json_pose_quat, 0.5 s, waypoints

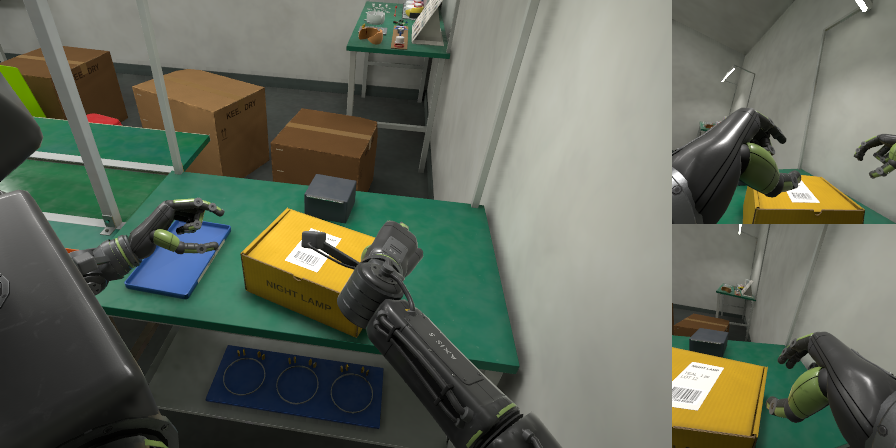R 516 25 221, 34 49 -80, 89 12 45, 50, tips 15 14 124, 23 79 126, 6 80 126, -10 40 66, -21 39 60. L 330 248 235, 79 -57 -24, -55 -48 -68, 28, tips 15 -17 124, 15 -77 125, 7 -44 74, -10 -40 66, -22 -39 60. Base. Camera 76 -323 716, 55 57 -62, 74 -68 4
{"right": {"position": [0.516, 0.025, 0.221], "rotation": [0.018, -0.586, -0.747, -0.315], "gripper": 0.050, "thumb": [0.015, 0.014, 0.124], "index": [0.023, 0.079, 0.126], "middle": [0.006, 0.080, 0.126], "ring": [-0.010, 0.040, 0.066], "little": [-0.021, 0.039, 0.060]}, "left": {"position": [0.330, 0.248, 0.235], "rotation": [0.047, -0.600, 0.509, -0.615], "gripper": 0.028, "thumb": [0.015, -0.017, 0.124], "index": [0.015, -0.077, 0.125], "middle": [0.007, -0.044, 0.074], "ring": [-0.010, -0.040, 0.066], "little": [-0.022, -0.039, 0.060]}, "base": [0.000, 0.000, 0.000]}

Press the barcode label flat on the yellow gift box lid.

{"right": {"position": [0.517, 0.023, 0.220], "rotation": [0.019, -0.586, -0.747, -0.315], "middle": [0.007, 0.080, 0.126]}, "left": {"position": [0.329, 0.248, 0.235], "rotation": [0.046, -0.604, 0.503, -0.616], "ring": [-0.010, -0.041, 0.065], "little": [-0.021, -0.039, 0.060]}}
